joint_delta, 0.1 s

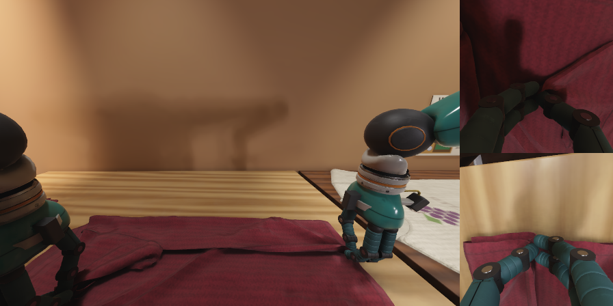R joints 80 66 -90 106 -101 63 61, 452 -248 28, 10 -1 -100, -100 1 -10, 0, tips 0 -6 146, 12 5 148, -12 5 147. L joints 69 75 -80 123 -110 68 68, 375 258 31, 10 -1 -99, 99 0 10, 0, tips 0 7 146, 12 -5 148, -12 -4 147. Torso joints 482. Base. Head 0 14. Camera 202 0 288, 97 0 -24, 0 -100 0

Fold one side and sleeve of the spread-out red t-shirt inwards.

R503494502486527513481500t500511491i500491493m500492494 L505496500486531509481500t500488490i500509493m500506494 E500499
